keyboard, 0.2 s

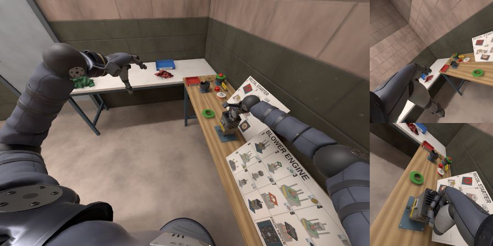R 278 525 536, 1 100 0, 5 0 100, 1, tips 18 35 107, 19 56 108, 7 45 70, -10 41 62, -22 41 56. L -189 230 460, 17 88 44, -32 47 -83, 96, tips 15 13 123, 24 -106 124, 6 -106 126, -10 -40 66, -22 -39 60. Base. Camera 1556, 0 72 69, 100 0 0

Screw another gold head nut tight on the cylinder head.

R> z5 thumb 0 -2 -1 index 0 5 -1
